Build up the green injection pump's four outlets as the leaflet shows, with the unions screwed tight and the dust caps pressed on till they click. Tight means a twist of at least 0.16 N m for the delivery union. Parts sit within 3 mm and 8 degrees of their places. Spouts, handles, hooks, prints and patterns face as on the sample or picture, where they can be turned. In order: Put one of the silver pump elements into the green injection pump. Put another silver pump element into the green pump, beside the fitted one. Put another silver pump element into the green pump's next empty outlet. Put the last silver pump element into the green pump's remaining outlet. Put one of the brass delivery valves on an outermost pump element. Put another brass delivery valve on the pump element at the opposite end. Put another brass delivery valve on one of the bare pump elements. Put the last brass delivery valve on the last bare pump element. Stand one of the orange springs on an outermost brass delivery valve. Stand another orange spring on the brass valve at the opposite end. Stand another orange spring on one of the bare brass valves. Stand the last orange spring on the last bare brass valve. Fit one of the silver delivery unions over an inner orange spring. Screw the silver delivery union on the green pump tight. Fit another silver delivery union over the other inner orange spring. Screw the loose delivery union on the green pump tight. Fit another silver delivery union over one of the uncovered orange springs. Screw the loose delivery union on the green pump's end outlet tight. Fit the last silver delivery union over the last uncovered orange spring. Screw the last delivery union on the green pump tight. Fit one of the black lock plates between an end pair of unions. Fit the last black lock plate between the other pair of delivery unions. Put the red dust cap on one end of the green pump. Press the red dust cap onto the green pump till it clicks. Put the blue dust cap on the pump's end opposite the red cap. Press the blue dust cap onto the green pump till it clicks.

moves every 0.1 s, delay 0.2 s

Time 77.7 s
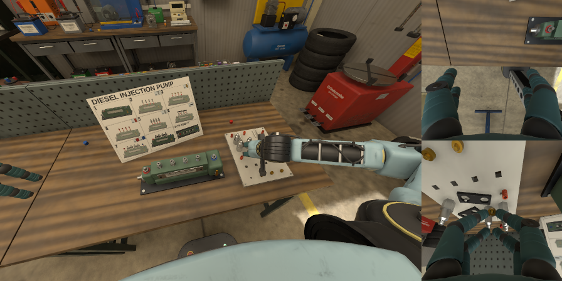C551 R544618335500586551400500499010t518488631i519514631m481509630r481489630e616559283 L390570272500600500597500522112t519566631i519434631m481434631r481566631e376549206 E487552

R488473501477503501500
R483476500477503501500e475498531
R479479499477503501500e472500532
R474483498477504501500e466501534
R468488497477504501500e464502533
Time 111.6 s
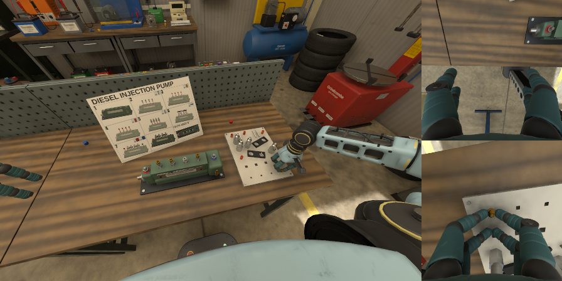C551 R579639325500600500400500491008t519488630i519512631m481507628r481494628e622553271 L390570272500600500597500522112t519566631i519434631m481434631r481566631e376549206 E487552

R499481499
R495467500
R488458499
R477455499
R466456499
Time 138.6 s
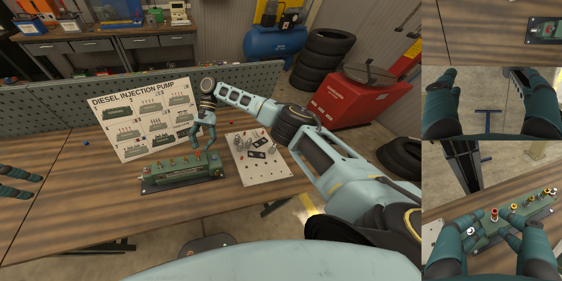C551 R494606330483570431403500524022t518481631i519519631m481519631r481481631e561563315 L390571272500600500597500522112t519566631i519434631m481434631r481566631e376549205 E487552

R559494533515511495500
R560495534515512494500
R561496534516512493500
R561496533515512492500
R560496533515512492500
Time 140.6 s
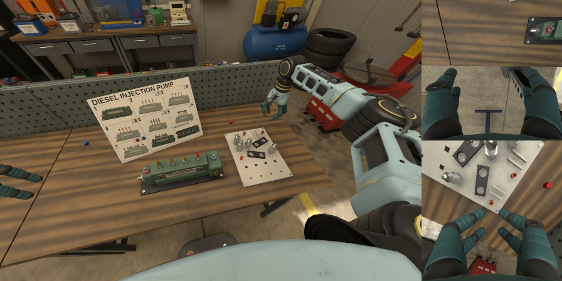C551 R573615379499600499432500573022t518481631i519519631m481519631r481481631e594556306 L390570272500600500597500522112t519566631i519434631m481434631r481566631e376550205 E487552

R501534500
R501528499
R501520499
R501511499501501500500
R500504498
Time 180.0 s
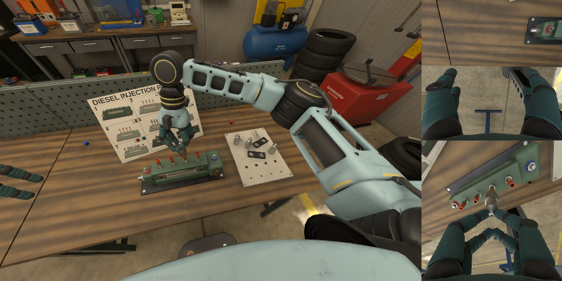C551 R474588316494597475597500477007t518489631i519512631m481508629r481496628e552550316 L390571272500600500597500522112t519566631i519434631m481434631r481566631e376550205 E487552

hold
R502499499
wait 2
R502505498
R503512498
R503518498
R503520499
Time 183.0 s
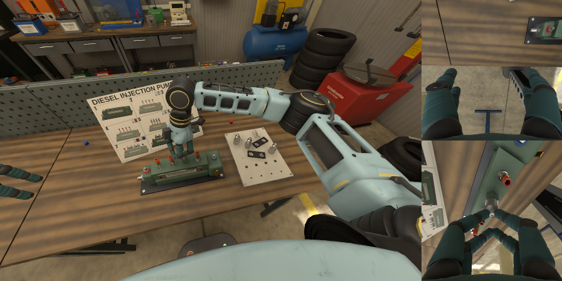C551 R472601318479597489546500411005t518490630i519511631m481507628r481497628e560555316 L390570272500600500597500522112t519566631i519434631m481434631r481566631e376549205 E487552

R502500508499574501500
R503500508499574501500
R505500507500574501500e490493501
R506500506500575500500 Le500498500
R508499505500575500500
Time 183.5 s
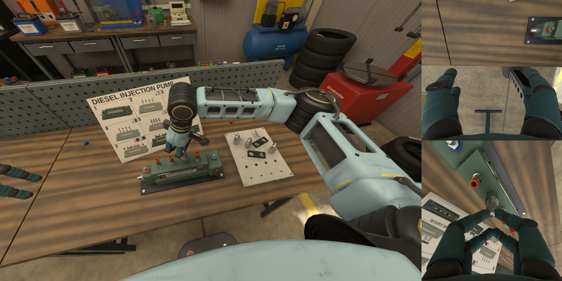C551 R472601322480597513445500417005t518489630i519511630m481507628r481497628e560554316 L390570272500600500597500522112t519566631i519434631m481434631r481566631e376549205 E487552

R509499503500575500500
R509500501501574500500
R510500500501574500500
R509500497501574500500e477496498
R509500496500575500500e478486498
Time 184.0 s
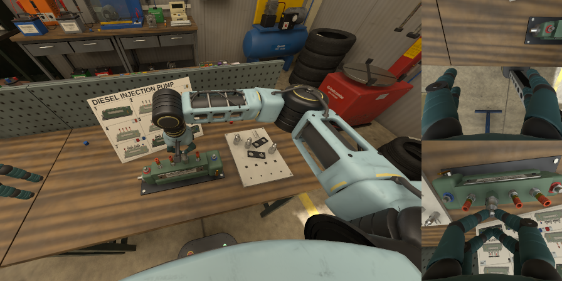C551 R476602324502597524400500508005t518489630i519511630m481507628r481497628e551553316 L390570272500600500597500522112t519566631i519434631m481434631r481566631e376549205 E487552

R508499494500575500500e480477497 Le500499501
R507499493500575500500e484482497
R505499492501574500500e487484497
R504499491501574500500e490488497
R502499490500574500500t501518491i500473485m500480488r500520487e494495499 Le500501501
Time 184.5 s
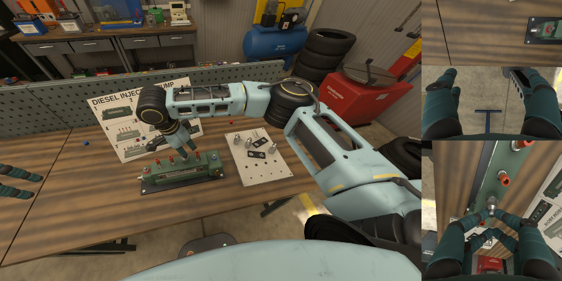C551 R480602322522597510458500591005t518489630i519511630m481507628r481497628e544547315 L390571272500600500597500522112t519566631i519434631m481434631r481566631e376549205 E487552

R500499491500574500500e499503500
R498499491500574500500e505504501
R496500492500574500500
R495500493500575500500
R494499494500572500500
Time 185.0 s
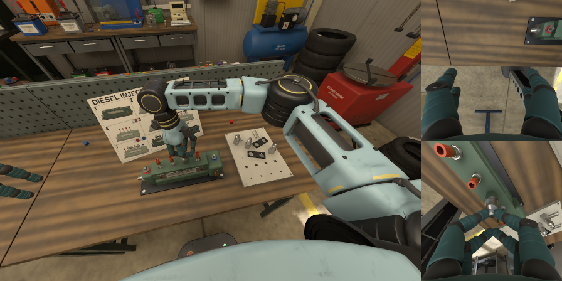C551 R479602318520597486559499581005t519489630i519511631m481507628r481497628e544546315 L390570272500600500597500522112t519566631i519434631m481434631r481566631e376550205 E487552

R495499496500560500500
R495499498500546500500e513499501
R495500497499535501500e507471499 Le500499501
R496500496500530501500e498432490
R497500497500529500500t500513494i500478488m500484491r500516491e487411478
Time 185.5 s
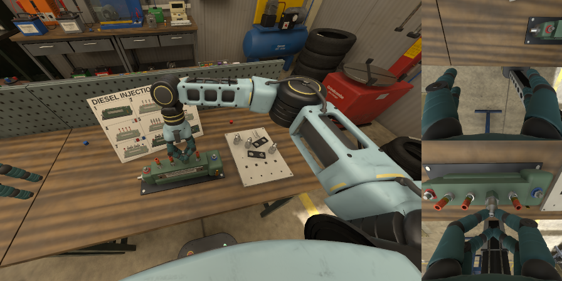C551 R476601316504597475599499512005t519490630i519511631m481507628r481497628e550545316 L390570272500600500597500522112t519566631i519434631m481434631r481566631e376549205 E487552

R497500498500533500500t500505498i500490496m500494497r500506497e475408465
R497499500500537500500t499498500i500501500m500501500r500499500e468422457
R499498505501530501500t499496500i500503500m500503500r500497500e474447464
Rt500493501i500506500m500504500r500495500e485474479
R504497506501496501500t500493501i500508500m500506501r500490501e498498498
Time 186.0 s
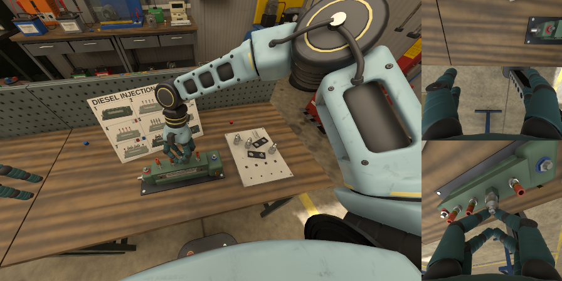C551 R474602315493597476595499468006t519489630i519512631m481509629r481495629e542513304 L390571272500600500597500522112t519566631i519434631m481434631r481566631e377550206 E487552

R506495501500478500500i500507500m500506502r500490502e506515512
R507493499500457500500t500497501i500503500m500506502r500491502e508527519
R508492499501442500500
R509494500501432500500m500503501r500496501
R509496502500429500500i500499500
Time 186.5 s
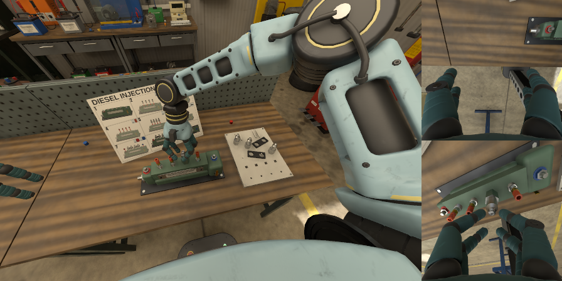C551 R476600316501597475600500502021t519482631i519520631m481517631r481484630e542516306 L390570272500600500597500522112t519566631i519434631m481434631r481566631e376549205 E487552

R509498503500427500500e487511502
R509499505500427500500e488507500
R507500507500426500500e490504499
R505500507500426500500e494502499
R503500508500426500500e497501500
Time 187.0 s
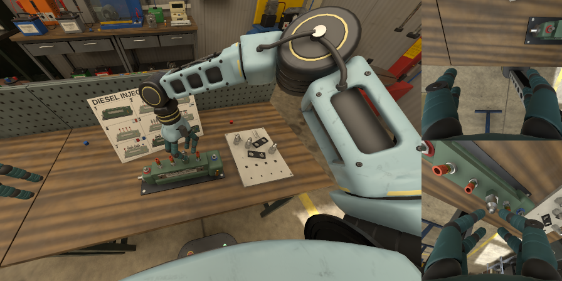C551 R480599318521597488549500587021t519482631i519519631m481518631r481482631e539521308 L390570272500600500597500522112t519566631i519434631m481434631r481566631e376550205 E487552

R501499508500426500500e502499500
R500499508500426500500e506498501
R498499507500427500500
R496499506500427500500
R495500505500426500500e518501505
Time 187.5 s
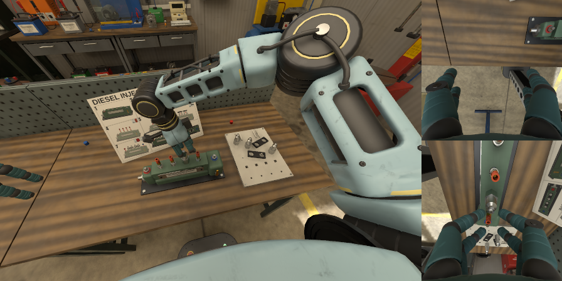C551 R479599322521597513447500585021t519482631i519519631m481518631r481482631e541521308 L390570272500600500597500522112t519566631i519434631m481434631r481566631e376550205 E487552

R493500503501426500500e520502505
R493499502501426500500e523504506
R492499499500426500500e525507507
R493499498500426500500e526511508
R493500496500426500500e526514508
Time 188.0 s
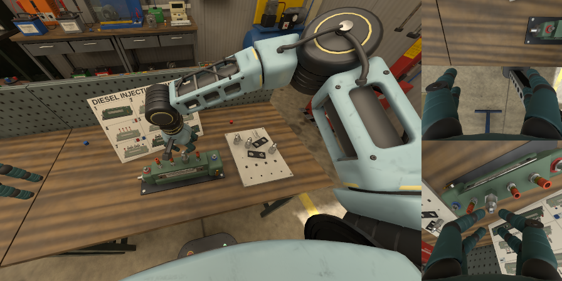C551 R476599324499597524400500495021t519482631i519519631m481518631r481482631e549522310 L390570272500600500597500522112t519566631i519434631m481434631r481566631e376550205 E487552

R494500494500426501500e524517508
R495499493500427501500e521521508
R497499492500426501500e517522507
R499500491501426501500e512525507
R500500491501426501500e506524506
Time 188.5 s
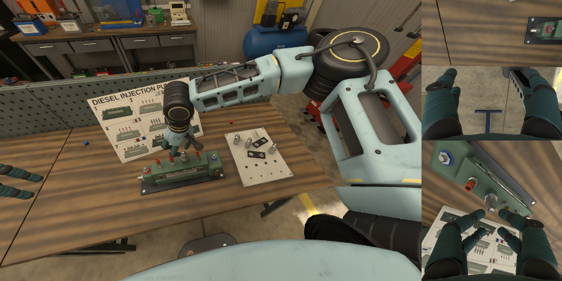C551 R472599322478597510455499411021t519482631i519519631m481518631r481482631e559529314 L390571272500600500597500522112t519566631i519434631m481434631r481566631e376550205 E487552

R502500491500426501500e501522505
R503499491500426500500
R505500491500426500500
R506501491500427501500t500505500i500496500m500495500r500505500e484517503
R507504493500436501500e483514502
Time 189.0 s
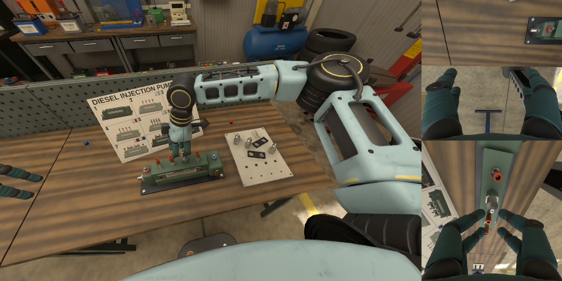C551 R472599318480597486556500417021t519482631i519519631m481518631r481482631e559538316 L390570272500600500597500522112t519566631i519434631m481434631r481566631e376550205 E487552

R507507495500448501500t500505500i500496500m500495500r500505500e484510501
R505506497500466501500t500505500i500496500m500495500r500505500
Ri500496500m500496500r500505500
R502501499t500501500i500496500
Rt500507497i500490496m500490496r500510496
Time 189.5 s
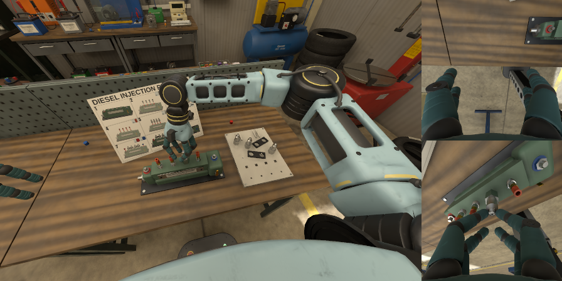C551 R475601316493597476596500471010t519489632i519514631m481511631r481488631e554542316 L390570272500600500597500522112t519566631i519434631m481434631r481566631e376550205 E487552

Rt500515492i500479489m500479488r500520489
Rt500517491i500476487m500478487r500521487
Rt500514493i500479490m500484491r500516491
R502499500500500500500t500515493i500478489m500483491r500516491
Ri500477488m500482490r500517490
hold
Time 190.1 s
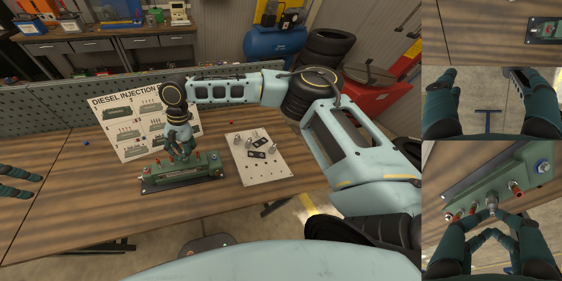C551 R475602316493597476596500472006t519490630i519512630m481505629r481495629e554542316 L390570272500600500597500522112t519566631i519434631m481434631r481566631e376550205 E487552

hold
R500499500500512500500
R499499501500527500500
R497499503500545500500e511494500
R496500504500559500500
R496500506500568500500e514485498
R497500507500573500500e511482497
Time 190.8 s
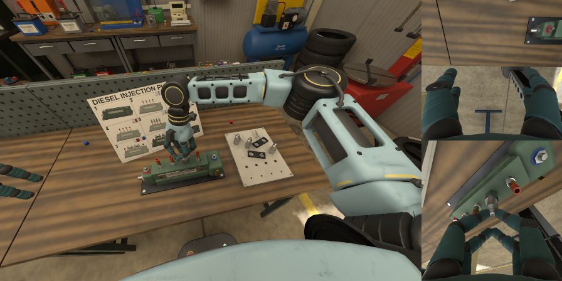C551 R473602317486597480582500442006t518490630i519512630m481505629r481495629e558541316 L390571272500600500597500522112t519566631i519434631m481434631r481566631e376549205 E487552

R499499507500574500500e506479496
R500499508500574500500e500477495
R502499508500574500500i500478489m500483491r500516491e494478495
R504499507500574501500e489477494
R505499506500574501500e484479494
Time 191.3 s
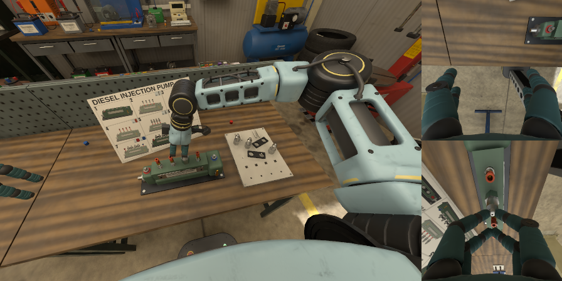C551 R472602320476597502492500400006t518490630i519512630m481505629r481495629e560532314 L390570272500600500597500522112t519566631i519434631m481434631r481566631e376550205 E487552

R507499505500574501500e479480493
R508500504500575500500e475484493
R509499502500575500500e473487493
R509499500500575500500e472490493
R509499499501574500500e472493493
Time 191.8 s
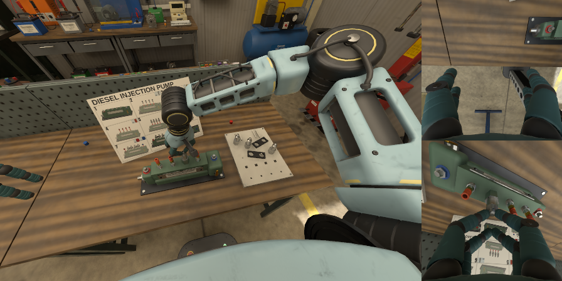C551 R474602324490597522409500458006t518490630i519512630m481505629r481495629e552524312 L390570272500600500597500522112t519566631i519434631m481434631r481566631e376550205 E487552

R509499497501574500500e473496494
R508499495500575500500t501514494i499479490m500484491e475499494
R507500494500575500500e478501495
R506500493500575500500e481503496
R505500491500574500500i499481490r500514492e485504498
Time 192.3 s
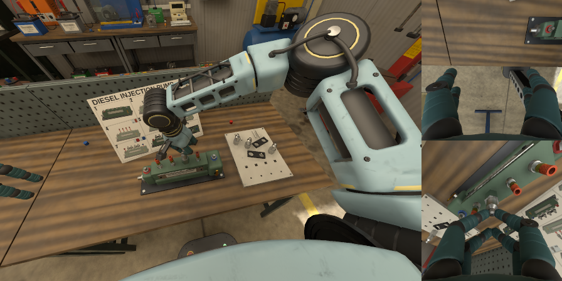C551 R478602324514597520419500559006t518489631i519511630m481505629r481495629e542522309 L390570272500600500597500522112t519566631i519434631m481434631r481566631e376550206 E487552

R503500491500574500500t500514494i499482491m500485492r500514493e490504499
R501500490500574500500i499483491m500486492r500513493e493504500
R499499491500575500500t500513494i499483492m500486493e498503500
R497499491499575500500i499483492m500487493e502502501
R496499492499575500500i499483492r500512493e506499501
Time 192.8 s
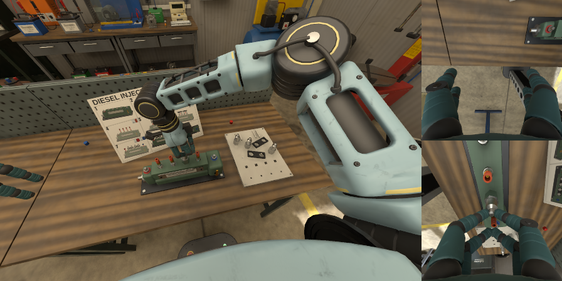C551 R480602320525597498511499599006t518489631i519511630m481505629r481495629e538524309 L390571272500600500597500522112t519566631i519434631m481434631r481566631e376550206 E487552

R494500493499575500500i499484492e509496501
R493500495500575500500i499483492e512494501
R493499496500574500500e514490499
R493499498500573501500t501510496i499486494m500489495r500510495e514486497
R493499499499563501500t500503499i500495499m500496499r500504499e503474487
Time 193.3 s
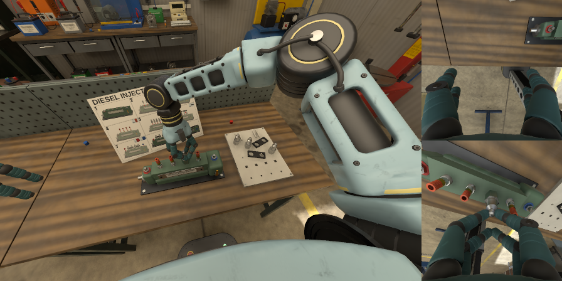C551 R478602316510597478593499538006t518490631i519512630m481505629r481494629e542521309 L390570272500600500597500522112t519566631i519434631m481434631r481566631e376550206 E487552

R495499500499550501500t500499500i500501500m500501500r500499500e488464476
R497499500499532500500t500497500i500503500m500503500r500497500e484470477
R499499500500515500500t500495500i500505500m500505500r500495500
R502497500500494500500t500493500i500507500m500509501r500492501e500502502
R505495499500476500500t501495500i500505500m500509501r500492501e508517514
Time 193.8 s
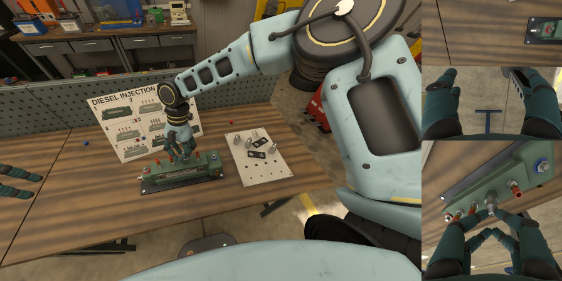C551 R474602316492597476594499465011t518487631i519514631m481508629r481492629e540510302 L390570272500600500597500522112t519566631i519434631m481434631r481566631e376550205 E487552

R508494500500456501500i500502500m500507501r500493501e509528520
R509493501500441501500m500504501
R509495502500432501500i500499500r500497501
R509497502500428500500m500502500e487516504
R508499503500427500500m500501500e486511501
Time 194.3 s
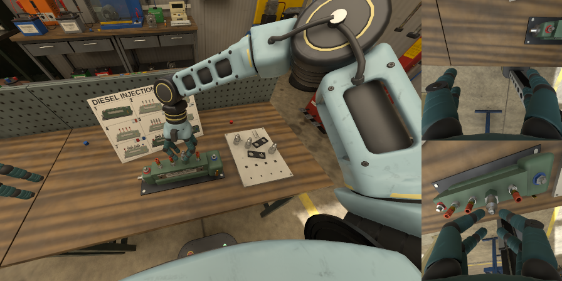C551 R476600316503597475599500514022t519481631i519519631m481517631r481483630e542519307 L390570272500600500597500522112t519566631i519434631m481434631r481566631e376550205 E487552

R508499504500426500500e488507500
R507500506500426500500e491504499
R506500507500426500500e495501499
R503500508500426500500e499501500
R501499508500426500500e503499501
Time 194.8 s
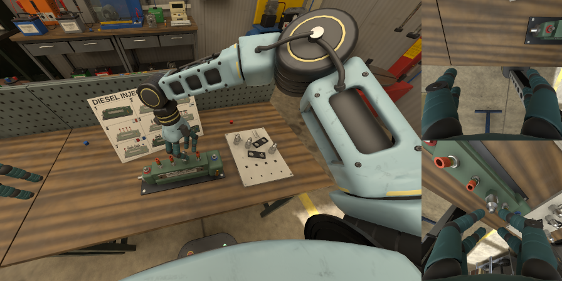C551 R480600319523597491537500593021t519481631i519518631m481518631r481482631e538521308 L390570272500600500597500522112t519566631i519434631m481434631r481566631e376550205 E487552

R499499508500427500500e507499502
R497499507500427500500e511498502
R496499506501426500500e516500504
R495500505501426500500e519501505
R494499503500426500500e522503506
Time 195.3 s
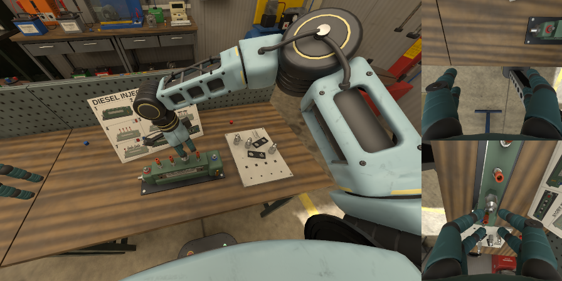C551 R479600323519597515437500578021t519481631i519518631m481518631r481482631e542521308 L390571272500600500597500522112t519566631i519434631m481434631r481566631e376550205 E487552

R493500501500426500500e523506507
R492499499500426500500e525508507
R492499498500427500500e526512508
R493500496500427500500e525515508
R494500495500426501500e524518508
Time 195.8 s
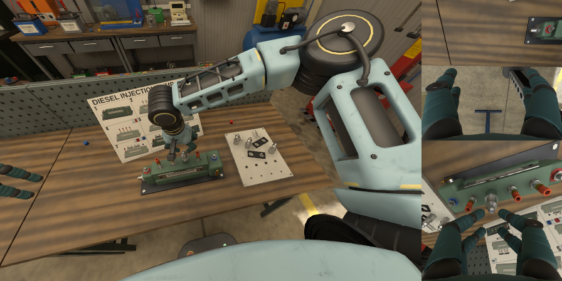C551 R475600324496597524402500482021t519481631i519518631m481518631r481482631e552523311 L390570272500600500597500522112t519566631i519434631m481434631r481566631e376550205 E487552

R496500493500426501500e521519507
R497499492500426501500e517522507
R499499491501426501500e512523506
R500499491500426501500e506524506
R502500490500426501500e500522505
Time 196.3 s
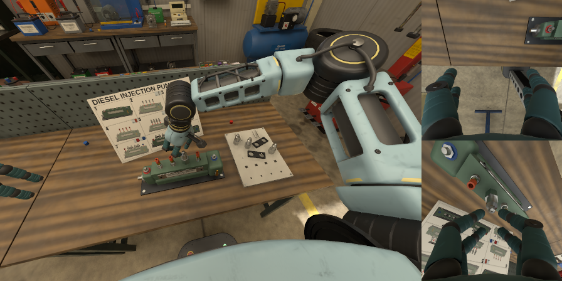C551 R472600321477597508467500406021t519481631i519518631m481518631r481482631e560531314 L390570272500600500597500522112t519566631i519434631m481434631r481566631e376550205 E487552

R503500491500426501500e492522505
R505500491500425501500e487520504
R507501492500427501500t500505500i500495500m500495500r500505500e482518503
R507504493500437501500e482515502
R507507495500450501500t500505500r500505500e485511501
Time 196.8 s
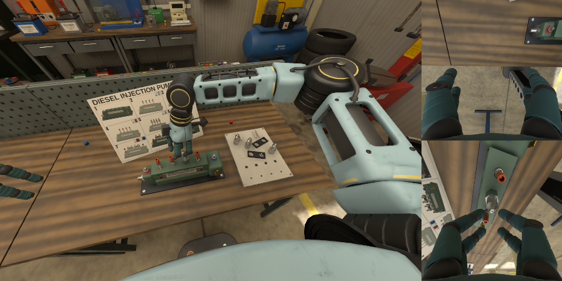C551 R473600317482597483566499425021t519481631i519518631m481518631r481482631e558540316 L390571272500600500597500522112t519566631i519434631m481434631r481566631e376550205 E487552

R505506497500468500500t500505500i500495500m500495500r500505500
Rt500504500i500495500m500495500r500505500
Rt500506497i500491496m500491496r500509496
Rt500514493i500478489m500480489r500520489
Rt500519489i500470482m500474483r500527483
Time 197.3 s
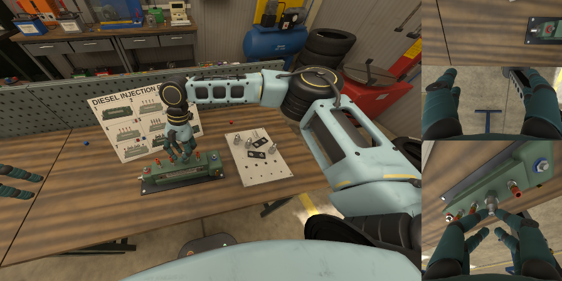C551 R475602316494597476596499472009t519488631i519513631m481511631r481489631e554542316 L390571272500600500597500522112t519566631i519434631m481434631r481566631e376550205 E487552

Rt500518490i500472483m500478486r500522486
Rt500519489i500470480m500477484r500524484
Rt500520489i500468479m500476483r500524483
Rr500525483
hold
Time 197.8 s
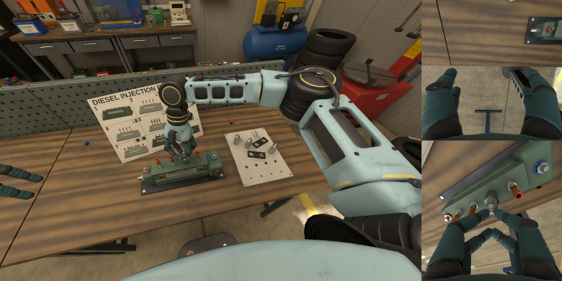C551 R475602316494597476596499472005t519490630i519511630m481505628r481495628e554542316 L390571272500600500597500522112t519566631i519434631m481434631r481566631e376550205 E487552

hold
R500499500501512501500
R498499501501527501500
R497499503501545500500e513492499
R496499504500559500500
R496499506500569500500
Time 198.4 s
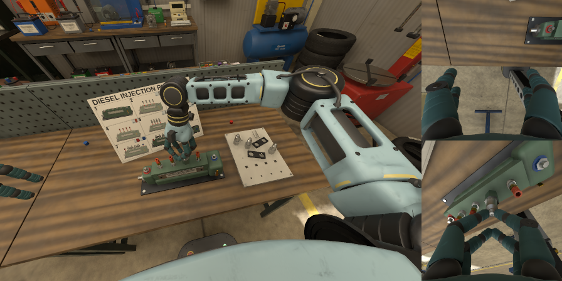C551 R474602316489597478590500456005t519490630i519511630m481505627r481495628e556542316 L390571272500600500597500522112t519566631i519434631m481434631r481566631e376550205 E487552

R496499507500573501500e513482497
R498499508500574501500e507478496
R500499508500574501500e501478496
R502499508500574500500e494477495
R504499508500574500500e488477494
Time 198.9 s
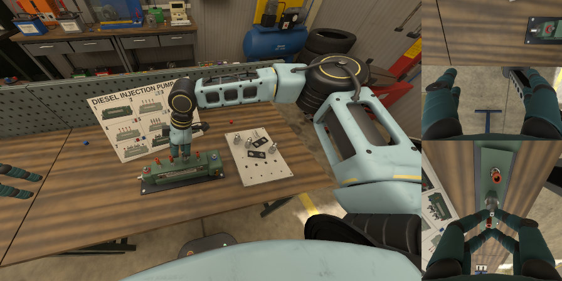C551 R472602320476597497513500401005t519490630i519511630m481505627r481495628e560534315 L390570272500600500597500522112t519566631i519434631m481434631r481566631e376549206 E487552

R506499507500574500500e484479494
R507499506500574501500e479480493
R508499505500574501500e476483493
R509499503501574500500e473486493
R510499501500575500500e472490493
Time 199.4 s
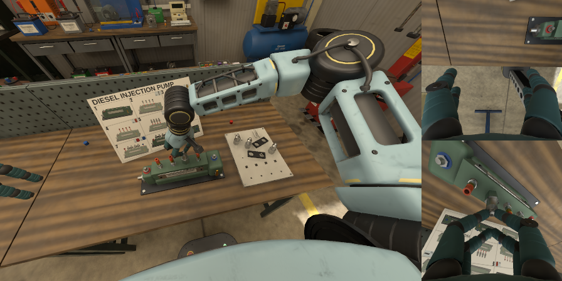C551 R473602323485597519420500440005t519490630i519511630m481505627r481495628e554526312 L390570272500600500597500522112t519566631i519434631m481434631r481566631e376550205 E487552

R510499499501575500500e472493493
R510499497500575500500e474497494
R509499496500574500500e476498494
R508499494500574500500
R507499493500574500500
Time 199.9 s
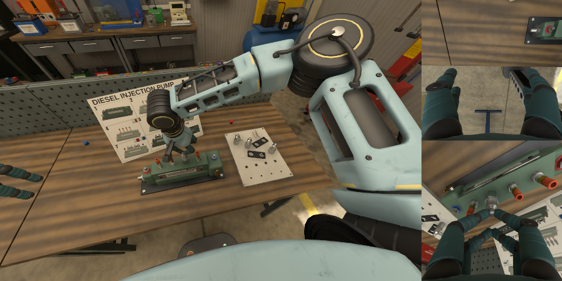C551 R478602324510597522409500541005t519490630i519511630m481505627r481495628e544523310 L390570272500600500597500522112t519566631i519434631m481434631r481566631e376550205 E487552

R505499492500574500500e485504498
R503499491500574500500e489503498
R501499491500574500500e493503499
R500499491500575500500e498502500
R498499491500575500500e502501501
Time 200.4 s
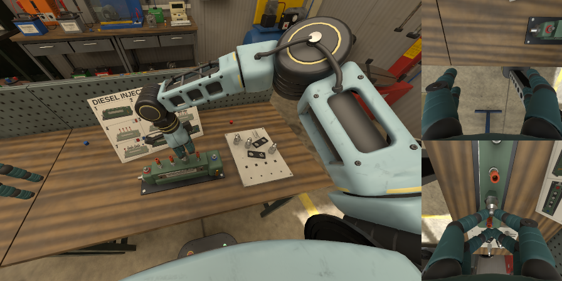C551 R480602321525597502491500600005t519489630i519511630m481505627r481495628e538524309 L390570272500600500597500522112t519566631i519434631m481434631r481566631e376550206 E487552

R496499492500575500500e506498501
R494499493500574500500e509496501
R494499495500574500500e513494501
R493499496500574501500e515490500
R492499498500573501500t500515493i500475486m500481489r500519489e515486497
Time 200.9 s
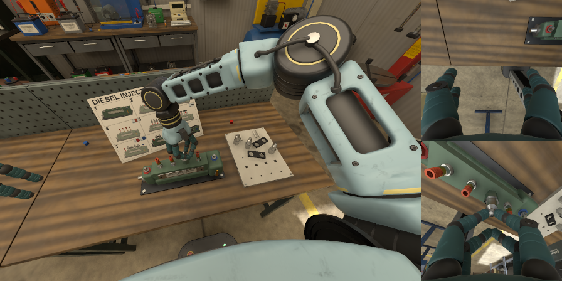C551 R478602317515597480582499557005t519489630i519511630m481505627r481495628e541522309 L390570272500600500597500522112t519566631i519434631m481434631r481566631e376549205 E487552

R493499499499563501500t500505498i500491496m500493497r500507497e503474487
R495499500499550501500t500499500i500501500m500501500r500499500e488464476
R497499501500532500500t500497500i500503500m500503500r500497500e484469477
R499499500501515500500t500496500i500504500m500504500r500496500
R502497499500494500500e500502501
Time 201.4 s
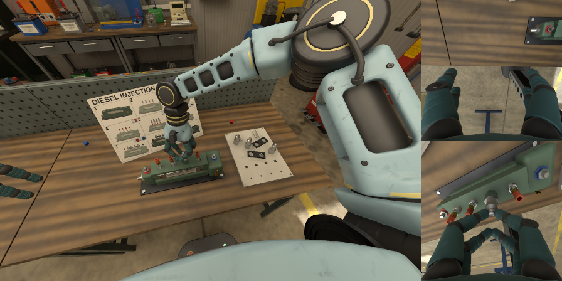C551 R475602316493597476596500471009t519488630i519513630m481507628r481493629e541512303 L390570272500600500597500522112t519566631i519434631m481434631r481566631e376549205 E487552

R505495499500475500500e509518514
R508494500500456500500t500499500i500502500m500504501r500495501e509529520
R509493501500441501500t500498501m500506502r500494502e502527516
R510495502500432501500t500498501i500502500m500507502r500493502e493522510
R509497502500428500500t500498501e488515504
